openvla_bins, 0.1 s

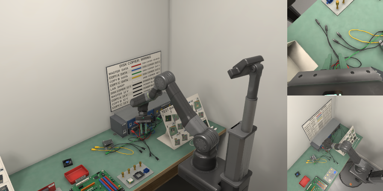R 1 270 1901, 5 100 5, -100 5 1, 21. Base. Camera 1189, -4 -90 -44

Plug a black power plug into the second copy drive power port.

125 134 122 126 110 119 48 128 128 128
